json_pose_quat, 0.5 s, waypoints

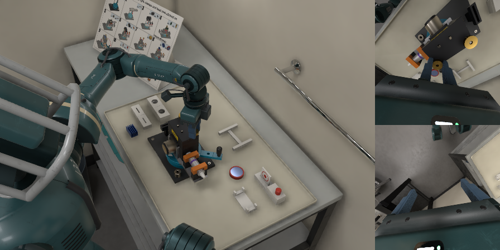R 371 -189 1167, 0 0 -100, 0 100 0, 110. L 373 381 1016, 0 0 -100, 36 93 0, 23. Base. Camera 376 -473 1935, -2 69 -72, 100 3 0
{"right": {"position": [0.371, -0.189, 1.167], "rotation": [0.000, 0.000, 1.000, 0.000], "gripper": 0.110}, "left": {"position": [0.373, 0.381, 1.016], "rotation": [0.000, 0.185, 0.983, 0.000], "gripper": 0.023}, "base": [0.000, 0.000, 0.000]}

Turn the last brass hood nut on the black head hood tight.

{"right": {"position": [0.371, -0.189, 1.168]}, "left": {"rotation": [0.000, 0.054, 0.999, 0.000], "gripper": 0.033}}
